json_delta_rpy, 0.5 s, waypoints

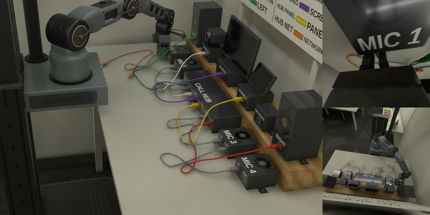R 514 422 33, -5 -1 -100, -1 -100 1, 14. Base. Camera -5 -1450 889, 23 82 -51, 97 -25 4

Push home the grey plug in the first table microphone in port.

{"arm": {"position": {"x": -0.7, "y": 0.1, "z": -0.7}, "rotation": {"roll": 0.3, "pitch": -2.7, "yaw": 0.0}, "grip": 0.26}, "base": {"forward": 0.6, "left": 0.0, "turn_left": -0.2}}
